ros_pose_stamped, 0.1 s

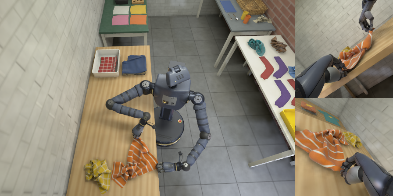R 445 -191 73, 11 -2 -99, 88 -47 10, 0, tips 18 47 120, 22 61 126, 4 59 126, -13 54 122, -28 55 109. L 626 35 9, 17 -62 -76, -20 74 -64, 1, tips 15 -50 124, 21 -67 125, 4 -65 125, -12 -62 122, -27 -65 109. Base. Camera 856 7 1423, -51 -14 -85, -26 97 -1
right_pose: {position: {x: 0.4447, y: -0.1906, z: 0.0728}, orientation: {x: 0.855, y: 0.516, z: 0.041, w: 0.035}}
right_gripper: {position: 0.0000}
right_thumb: {thumb_x: 0.0177, thumb_y: 0.0471, thumb_z: 0.1205}
right_index: {index_x: 0.0218, index_y: 0.0612, index_z: 0.1256}
right_middle: {middle_x: 0.0045, middle_y: 0.0591, middle_z: 0.1257}
right_ring: {ring_x: -0.0127, ring_y: 0.0537, ring_z: 0.1218}
right_little: {little_x: -0.0279, little_y: 0.0549, little_z: 0.1093}
left_pose: {position: {x: 0.6264, y: 0.0351, z: 0.0088}, orientation: {x: -0.122, y: 0.931, z: -0.340, w: 0.046}}
left_gripper: {position: 0.0012}
left_thumb: {thumb_x: 0.0155, thumb_y: -0.0500, thumb_z: 0.1236}
left_index: {index_x: 0.0209, index_y: -0.0672, index_z: 0.1252}
left_middle: {middle_x: 0.0039, middle_y: -0.0651, middle_z: 0.1247}
left_ring: {ring_x: -0.0124, ring_y: -0.0617, ring_z: 0.1216}
left_little: {little_x: -0.0273, little_y: -0.0646, little_z: 0.1089}
base: {forward: 0.0000, left: 0.0000, turn_left: 0.000}

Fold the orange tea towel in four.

right_pose: {position: {x: 0.4445, y: -0.1908, z: 0.0727}, orientation: {x: 0.855, y: 0.516, z: 0.041, w: 0.035}}
right_thumb: {thumb_x: 0.0182, thumb_y: 0.0651, thumb_z: 0.1113}
right_index: {index_x: 0.0203, index_y: 0.0433, index_z: 0.1185}
right_middle: {middle_x: 0.0045, middle_y: 0.0501, middle_z: 0.1215}
right_ring: {ring_x: -0.0126, ring_y: 0.0543, ring_z: 0.1218}
right_little: {little_x: -0.0278, little_y: 0.0553, little_z: 0.1093}
left_pose: {position: {x: 0.6267, y: 0.0333, z: 0.0112}, orientation: {x: -0.122, y: 0.931, z: -0.340, w: 0.046}}
left_gripper: {position: 0.0000}
left_thumb: {thumb_x: 0.0155, thumb_y: -0.0551, thumb_z: 0.1216}
left_index: {index_x: 0.0209, index_y: -0.0657, index_z: 0.1249}
left_middle: {middle_x: 0.0039, middle_y: -0.0644, middle_z: 0.1252}
left_ring: {ring_x: -0.0125, ring_y: -0.0619, ring_z: 0.1217}
left_little: {little_x: -0.0273, little_y: -0.0645, little_z: 0.1089}
base: {forward: 0.0001, left: 0.0000, turn_left: 0.000}
